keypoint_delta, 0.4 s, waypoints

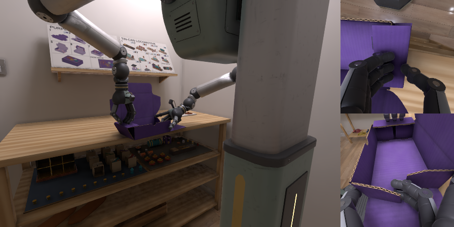R -44 229 912, -71 45 -55, -62 -1 79, 56, tips 0 -78 141, 23 102 130, 0 -4 137, -23 -4 134. L -222 179 773, 1 100 1, -76 1 -65, 12, tips 0 16 142, 23 -14 144, 0 -14 144, -23 -14 144. Base. Camera 1059, 0 18 98, 100 -1 0

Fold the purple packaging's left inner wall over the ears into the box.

R502510499489502516515503481t500518503i500502499m500500500r500494501 L499508500502500500495501494t500499500i500499501m500500501r500499501 B500500500
